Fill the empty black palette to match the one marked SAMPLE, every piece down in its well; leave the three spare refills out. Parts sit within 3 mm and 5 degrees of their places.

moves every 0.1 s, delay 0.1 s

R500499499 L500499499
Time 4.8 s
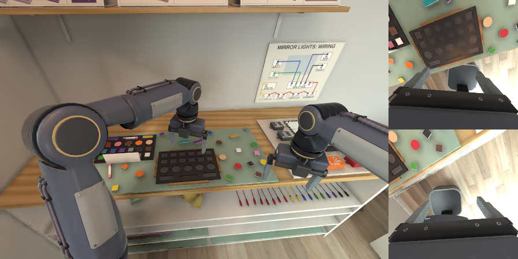C538 R569609327500600500596500471110e582538251 L493611365500600500596500471110e450541301 E518538

B503501505
B511502517
B522504533
B533507548
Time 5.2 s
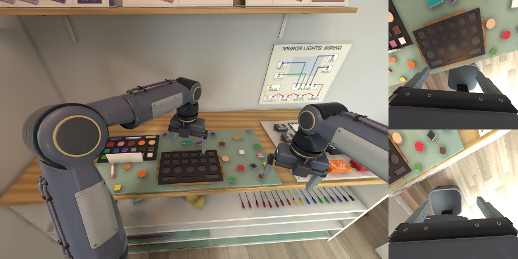C538 R569609327500600500596500471110e582538249 L494611366500600500596500471110e451541302 E518538

B540510558
B544511566
B545511568
R499499498 L499499498 B543511566
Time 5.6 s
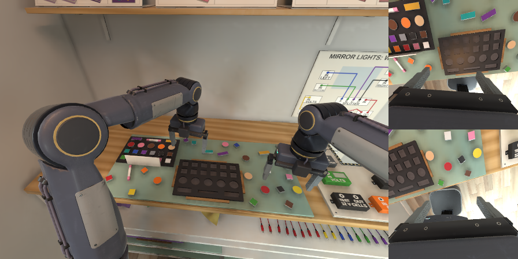C538 R569609327500600500596500471110e582538246 L493612365500600500596500471110e451541300 E518538

B540510560
B533507549
B524505536
B512503519
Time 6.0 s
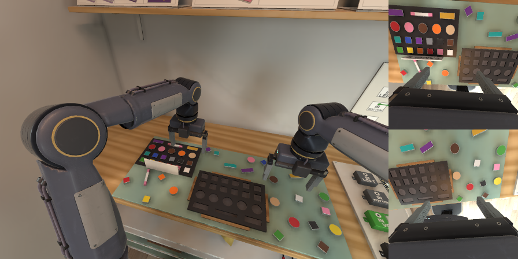C538 R569609326500600500596500471110e582538247 L493612365500600500596500471110e451541299 E518538

hold
hold
hold
hold
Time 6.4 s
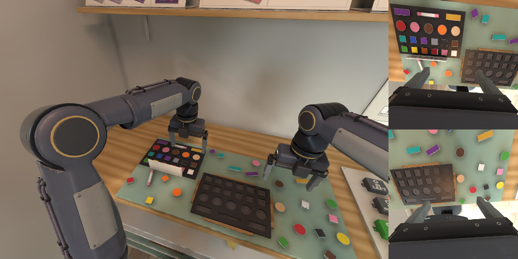C538 R569609327500600500596500471110e582538251 L493611365500600500596500471110e450541301 E518538

hold
hold
hold
E490510
E467532
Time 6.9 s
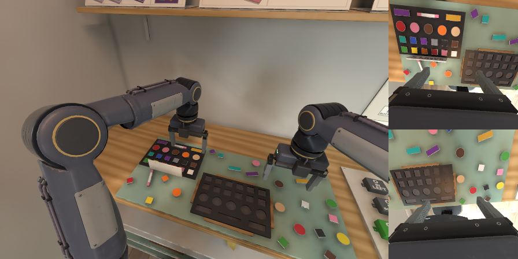C538 R569609327500600500596500471110e582538251 L493611365500600500596500471110e450541301 E518539

E441556
E428569
E437560
hold
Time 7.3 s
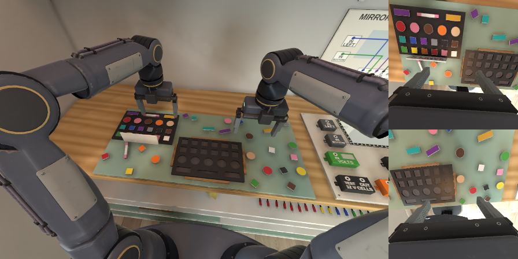C551 R544605343500600500600500494110e575534272 L462607362500600500600500494110e435537290 E505551

hold
hold
hold
hold
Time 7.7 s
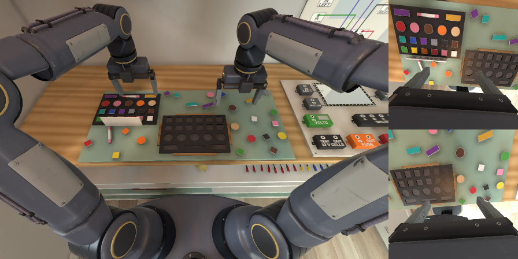C556 R534603348500600500600500503110e571532280 L450606360500600500600500503110e430535285 E499556

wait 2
R509500508500498500460 L511500503500498500460
R519501519500495500460 L523501507500495500460
R529504530500494500460 L535504512500494500460
R535507536500495500500 L542506514500494500500
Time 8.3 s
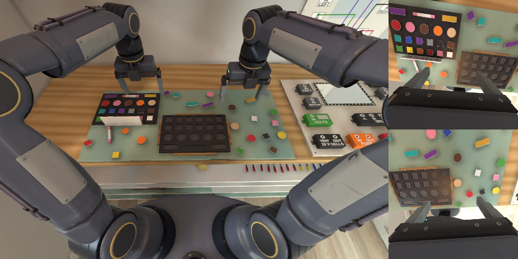C556 R539604354500600500600500508102e571533282 L456606362500600500600500508108e432536287 E499556

R538510539501495500460 L546510515500495500468
R537512538501495500460 L545512515501495500500
R536514537501495500468 L543513514501494500500
R536516536501495500500 L542515514501494500500
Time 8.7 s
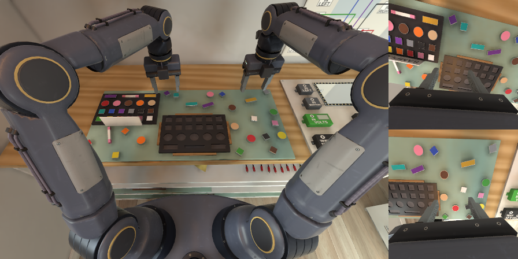C556 R555609371500600499599501516070e571537294 L476611369500600500599500516068e442539298 E499556

R535518536501495499500 L542518514500495499500
R535521537501494499500 L542520514500495499500
R534523535500494500500 L540522513501494500500
R533526534500495500500 L540524513501494500500
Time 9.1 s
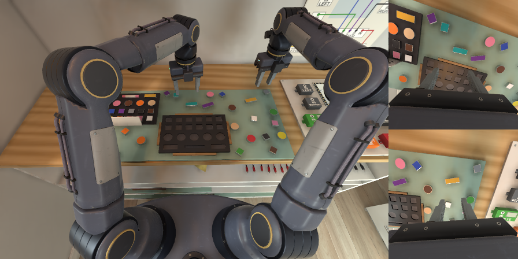C556 R570617387500600500597500524038e573547308 L494619376500600500597500525068e454546308 E499556

R531529533501495499500 L538527513500494499500
R529533531501495499500 L534531512500494499500
R524535526501495500500 L528533509501495500500
R519536520501495500500 L522533506501495500500
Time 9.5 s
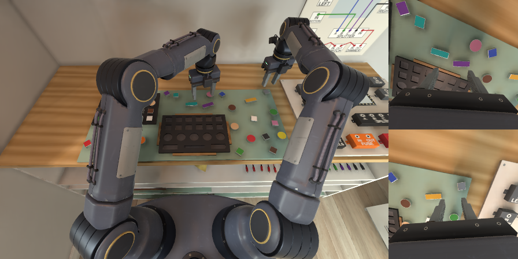C556 R583631401500600499595501531038e575563322 L510632382500600499594500533068e467556316 E499556

R511529512501495499500 L512527503501496500500
R503520505501497499500 L504518501500497499500
R500510500 L500509499500498499500
R499502499
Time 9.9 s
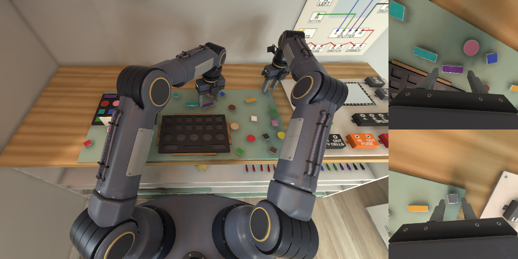C556 R587643406500600500593500537038e576574329 L515643384500600500592500539068e473563320 E499556

hold
hold
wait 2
R498499498
R497498498 L498498499
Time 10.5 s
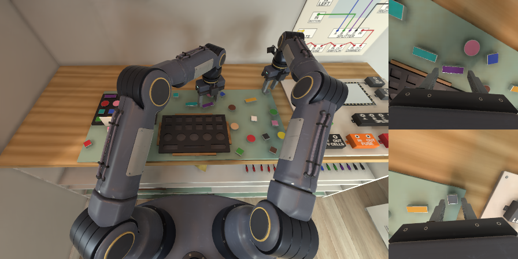C556 R587643407500600500593500537038e576574329 L515643383500600500592500539068e473564320 E499556

hold
hold
hold
L499504499
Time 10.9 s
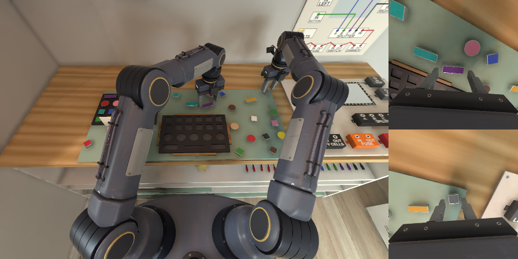C556 R587643406500600500593500537038e576574329 L514643384500600500592500539068e472563320 E499556

L499509499
L498510499
L498508499
L499505499
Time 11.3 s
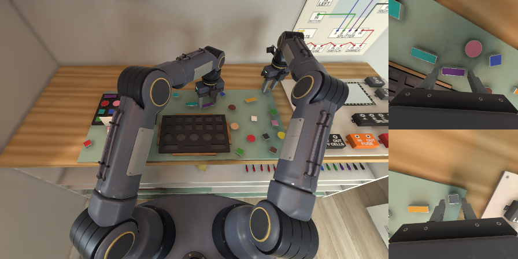C556 R587643406500600500593500537038e576574329 L514646383500600500592500539068e472564321 E499556

hold
hold
L499499499501500500480
hold
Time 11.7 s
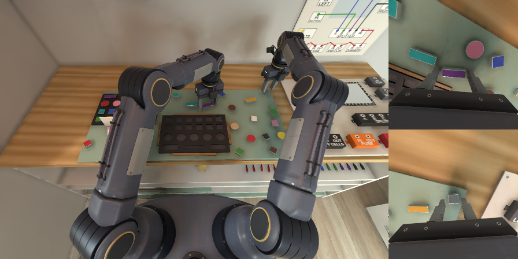C556 R587643406500600500593500537038e576574329 L514647384500600500592500539068e473565321 E499556

L499499498500500500500
hold
hold
hold
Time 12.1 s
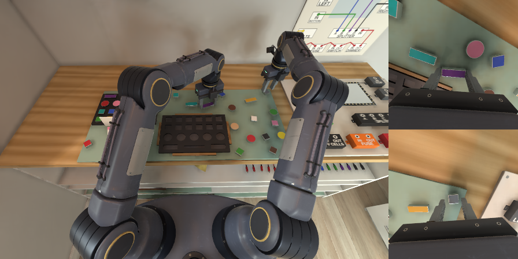C556 R587643406500600500593500537038e576574329 L514647383500600500592500539055e473564321 E499556

L499497499
L500491499
L500485497
L501483486500504500500
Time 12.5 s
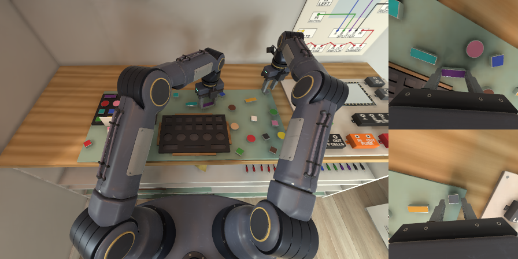C556 R587643406500600500593500537038e576574329 L514646383500600500592500539055e473564320 E499556

L503485472500507500500
L505488459500509500500
L506492451500509500500
L507495448500509500500
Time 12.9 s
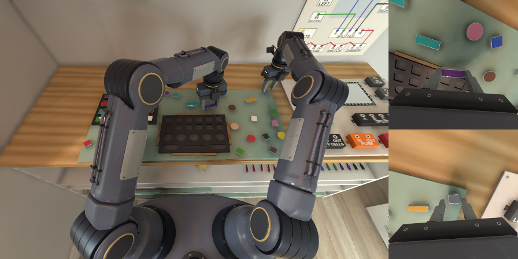C556 R587643406500600500593500537038e576574329 L516640373500600500595500531055e470555314 E499556

L507497447499509500500
L507499447499508501500
L506501448500508501500e494485481
L506503450500509500500e495488484
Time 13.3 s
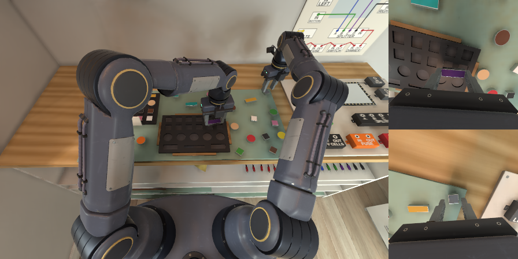C556 R587643406500600500593500537038e576574329 L520639351500600500598500518055e468545303 E499556

L506505456499509499500
L504506468499507500500
L502507479500505500500
L500505490
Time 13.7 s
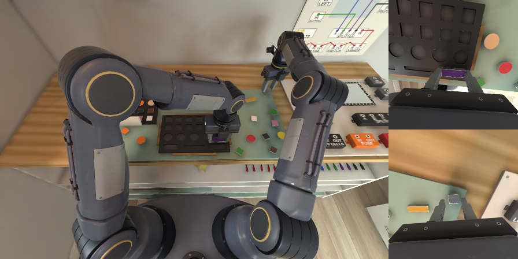C556 R587643407500600500593500537038e576574329 L523641332500600500600500506055e467540297 E499556

hold
L499499499
hold
R500500499500499500500 L500500499
R500504499 L500503499
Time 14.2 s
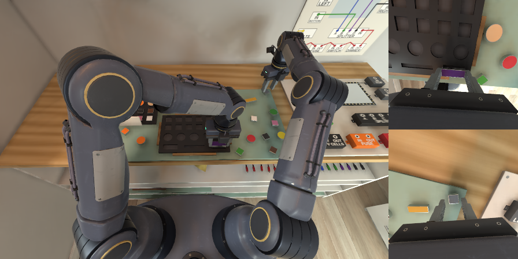C556 R587643406500600500593500537038e576574329 L523642330500600500600500504055e467540296 E499556

R499508499 L500506499
R498509499 L500507499
R499508499 L499506499
R500504499 L499504500
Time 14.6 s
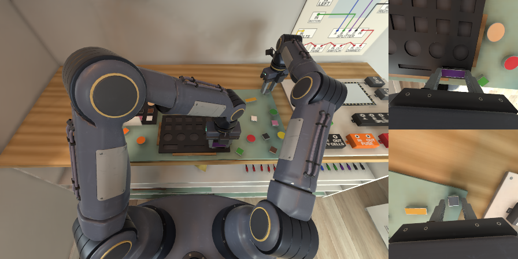C556 R587646407500600500593500538038e576575329 L524645330500600500600500504055e468541297 E499556

R499501499 L499503499
L499502499
hold
hold
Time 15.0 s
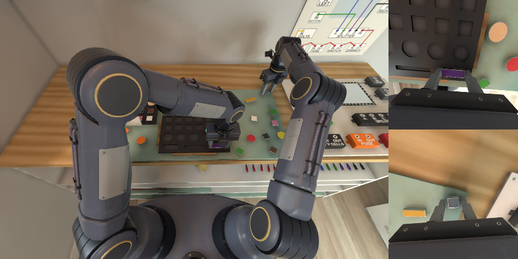C556 R587647407500600500593500538038e577576330 L524646330500600500600500504055e469541298 E499556

R499499499500500500481 L499500499500500500510
L499500499500500500506
hold
hold
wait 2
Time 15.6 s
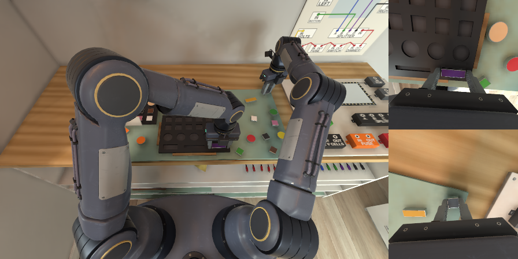C556 R587647407500600500593500538025e577576330 L523647330500600500600500504061e469541298 E499556

R500494499 L499495499
R500487499500500500493 L499488499
R493483495500501500504 L492484500
R481483489500503500500 L478486502500498500500
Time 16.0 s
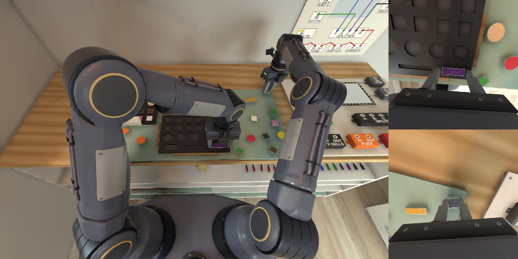C556 R587644406500600500593500537025e576575329 L523644330500600500600500504061e468540297 E499556

R469485483500504500500 L462489504500496500461
R460488478500504500500 L452492505500496500500
R456492475500504500500 L448494505500497500500
R456494474500505500500 L448496505500497500500
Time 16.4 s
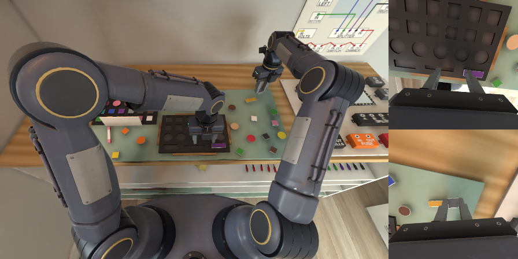C556 R573639399500600500595500532025e573563323 L506639332500600500600500508051e457536293 E499556

R456495474500505500500 L448497506500496500500
R456496475500504500500 L448498506500496501500
R455497474500504501500 L446498506500496501500
R454497474499504501500 L446499505500496500500
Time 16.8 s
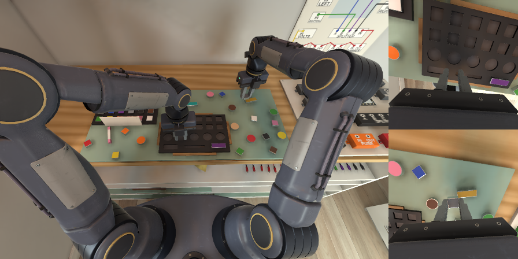C556 R554638388500600500597500525025e568552316 L484638334500600500599500514022e443534287 E499556

R455498475499504500500 L448499505500497500500
R456499475500504500500 L449499506500497501500
R456499475500504500500 L449500505500496501500
R455499474500505501500 L447500505500496500500
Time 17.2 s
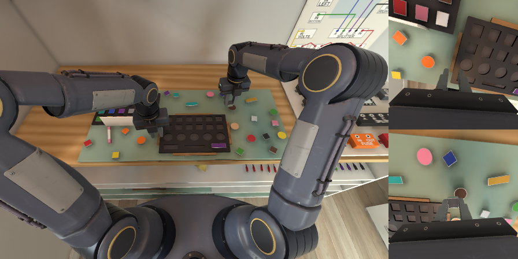C556 R535637376500600500598500519025e561546310 L461638336500600500598500519022e433533281 E499556

R456501474500505501500 L448500506500496500500
R457501475500504500500 L449501506500496501500
R456502475500504500500 L448502505500497501500
R456503475500504500500 L448502505500497500500
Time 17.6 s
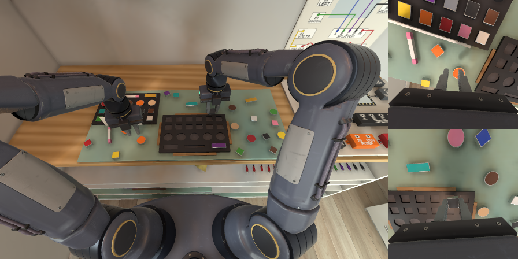C556 R516638365500600500599500512025e554542307 L438639339500600500597500525022e426533277 E499556

R457504475500504500500 L450503506500496500500
R461505478500504500500 L455505505500496501500
R469506482499504501500 L463506504500497501500
R479508487499503501500 L474506503501498501500
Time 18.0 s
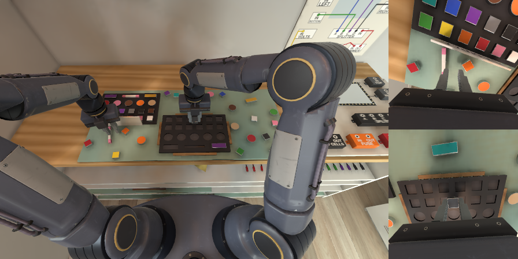C556 R498640355501600500600499506025e544541305 L417641341500600500595500530022e423535278 E499556

R489506492 L486505501
L496502500500499500500
hold
hold
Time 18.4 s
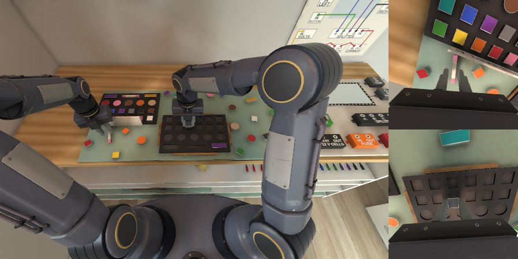C556 R494642352500600499600500504025e540542305 L411643341500600500595500532022e421536280 E499556

L501499499
hold
L501499499
R502500500 L502499499
R503500500 L503499499
hold
R501499499501501500500
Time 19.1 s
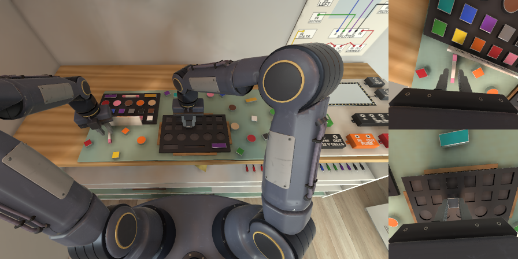C556 R494642353500600499600500504025e541542305 L412643341500600500595500532022e421536280 E499556

hold
R500500499500500500500
R500503499 L500503500
R500507499 L500508500
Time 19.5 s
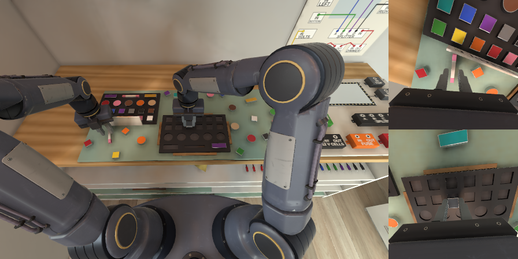C556 R494642353500600500600500503025e541542305 L412643341500600500595500532022e421536280 E499556

R501508499 L501510499500501500500
R501506499 L501509499
R501504499 L501505499
R501503499
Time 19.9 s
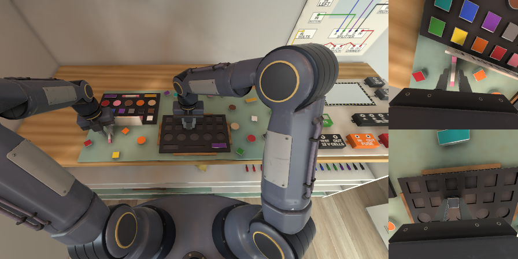C556 R494645353500600500600500503025e540543306 L412647341500600500595500531022e421537282 E499556

R501502499
hold
hold
R501499499500501500510 L501499500501500501478
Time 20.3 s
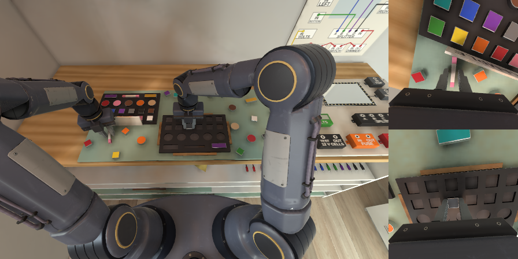C556 R494647353500600500600500503025e539543307 L412647341500600500595500531022e421537283 E499556

R501499499500501500506
L500499499500500500500
hold
hold
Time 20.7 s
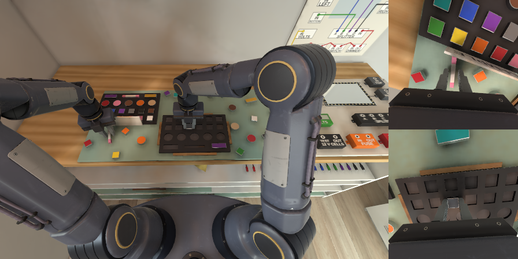C556 R494646353500600500600500503032e539543307 L412647342500600500595500531022e421537283 E499556

hold
R500499499 L501498499
R500493499 L501492499
R502486499 L502486499500499500500
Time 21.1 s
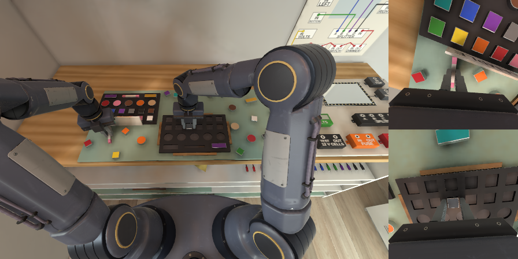C556 R494646353500600500600500503031e539543306 L412647342500600500595500531009e421537282 E499556

R513485501 L512483497500493500500
R526488503500502500507 L524485496500486500500
R539492505500504500500 L536488494500483500500
R546495507500504500500 L543491492500482500500
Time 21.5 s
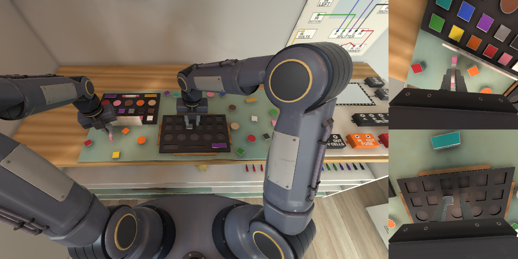C556 R499641353500600500600500502031e544541304 L417641341500600500591500541009e423535278 E499556

R548496507500503500500 L546493492500482500500
R548497507500503500500 L546495492500482500500
R549498507500503500500 L546497492500482500500
R550499507500504500500 L547498492500482499500
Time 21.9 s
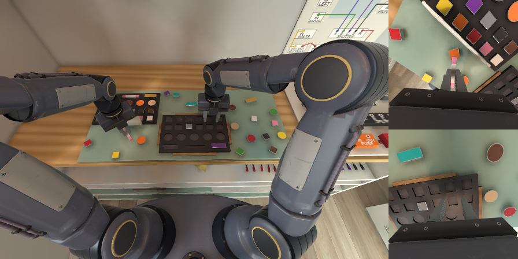C556 R519639357500600500600500496038e555539301 L436638338499600500577500564009e427533276 E499556

R549500506500504500500 L548498492500482499500
R549501506500503500500 L547498491500482500500
R548501507500503500500 L546499492500482500500
R548501507501504499500 L547500492500482499500
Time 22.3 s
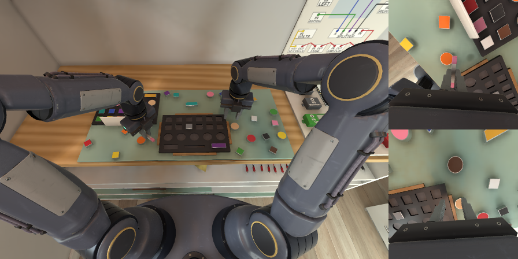C556 R540640361499600500600501491038e564539299 L456638335499600500557500582009e433532277 E499556

R544503506501503499500 L546501492500482499500
R541504505500503500500 L546501492500482499500
R532506504500503500500 L546502492500482500500
R520506503 L546503492501482500500
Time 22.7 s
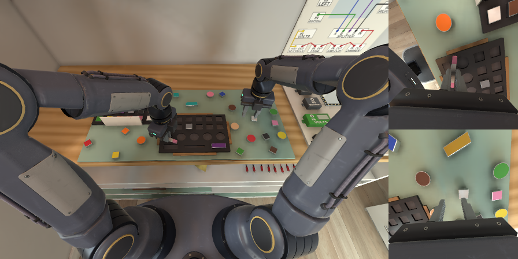C556 R560641364499600500599501486038e570540299 L476638333500600500533500594009e442532281 E499556

R509504501500501499500 L542504492501482499500
L537505493500483499500
L528507494500486499500
L519507496500489500500
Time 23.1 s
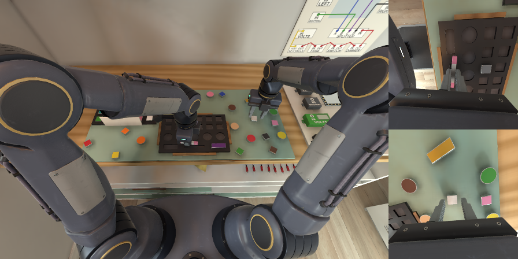C556 R565643365500600500599500484038e572541300 L495640330500600500507500600009e455532284 E499556

L508504498500494500500
hold
L499500499
hold
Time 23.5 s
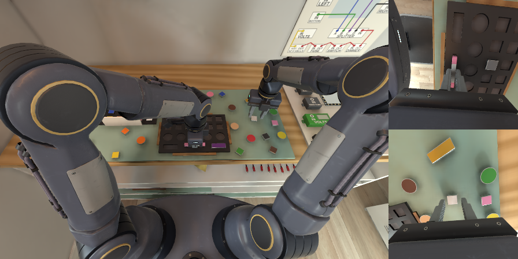C556 R565643365500600500599500484038e571541300 L500642329499600500496500600009e459533285 E499556

hold
hold
R499499499
R498499499 L498499500
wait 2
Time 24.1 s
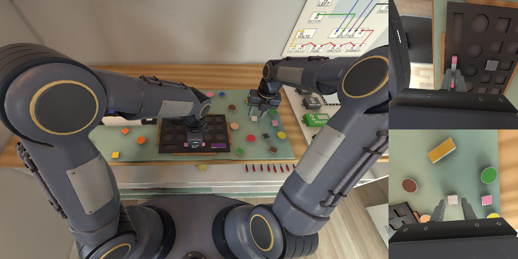C556 R565643365500600500599500484038e571541300 L500642329500600500497500600009e459533285 E499556

hold
R499504499 L500503499
R499508499 L500507499
R499510499 L499508499
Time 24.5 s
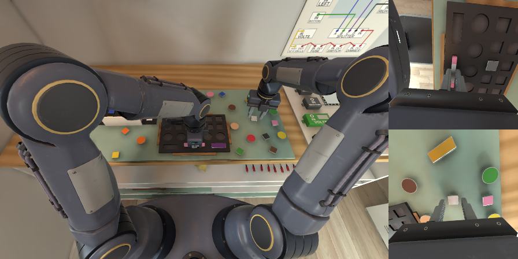C556 R565644365500600500599500484038e571541300 L500643329500600500497500600009e460533286 E499556

R500508499 L499506499
R500504499 L499504499
L499503499
L499502499
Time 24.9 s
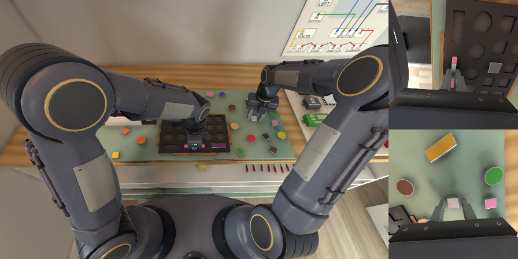C556 R565647365500600500599500484038e571542302 L500646329500600500497500600009e461534287 E499556

hold
hold
R499500500500500500480 L500500500500500500510
L500500500500500500506
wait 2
